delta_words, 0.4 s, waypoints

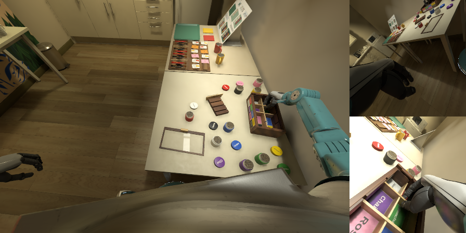R 540 580 447, 1 100 -1, 21 1 98, 0, tips 14 39 124, 23 53 125, 6 53 125. L -509 480 76, 0 100 0, -52 0 -86, 12, tips 15 -33 124, 24 -60 125, 6 -61 125. Base. Head -9 57. Camera 620, 0 84 54, 100 0 0

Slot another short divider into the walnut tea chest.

R down 2 tipaway 0 open 2t500498500i500502500m500502500 L right 0t500501500 B500500500
